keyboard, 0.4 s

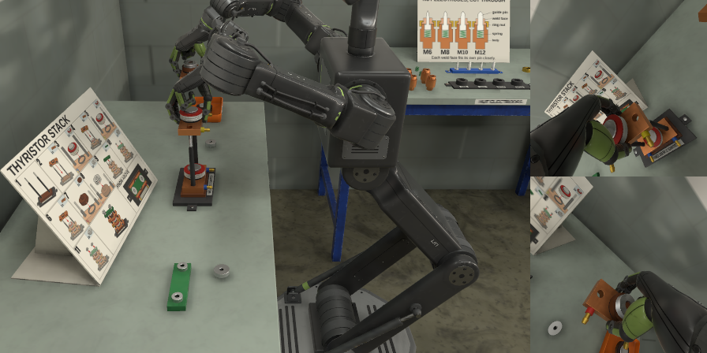R -208 531 1491, 0 100 8, -100 0 -6, 47, tips 14 16 124, 23 79 125, 6 79 125, -10 43 56, -22 42 51. L -173 551 1211, 2 99 -17, 100 -2 1, 47, tips 15 -17 124, 24 -80 125, 6 -80 125, -10 -43 56, -22 -42 50. Base. Camera 755, 1 51 86, 100 -2 0

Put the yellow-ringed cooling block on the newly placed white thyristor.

R> x14 L> f54 x15
